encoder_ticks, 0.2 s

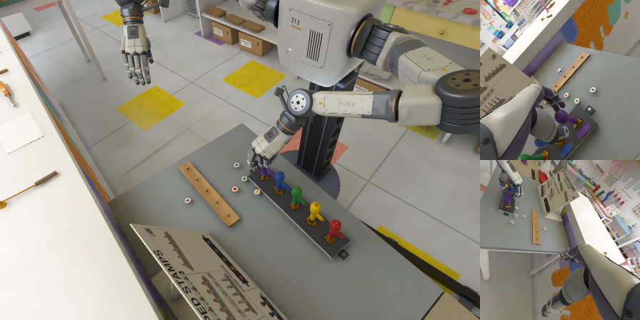R joints -39 117 42 97 129 -55 -32, 540 -318 1113, 0 0 -100, 65 76 0, 96, tips 15 -12 123, 21 106 124, 4 106 125, -13 107 122, -28 104 102. L joints 110 50 -121 130 54 -54 72, 472 136 962, -1 0 -100, -93 37 1, 33, tips 15 -23 124, 24 -71 125, 6 -71 125, -10 -40 66, -21 -40 59. Torso joints 695. Base. Camera 885 500 1638, -42 -48 -77, -71 70 -5
1610,3377,2523,3154,3516,1425,1685,96,15,-12,123,21,106,124,4,106,125,-13,107,122,-28,104,102,3298,2619,677,3524,2657,1439,2872,33,15,-23,124,24,-71,125,6,-71,125,-10,-40,66,-21,-40,59,695,0,0,2048

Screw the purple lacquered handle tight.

1607,3375,2522,3154,3516,1427,1682,96,15,-12,123,21,106,124,4,106,125,-13,107,122,-28,104,102,3232,2531,755,3532,2630,1167,3206,34,15,-22,124,24,-71,125,6,-71,125,-10,-40,66,-21,-40,59,696,0,0,2048
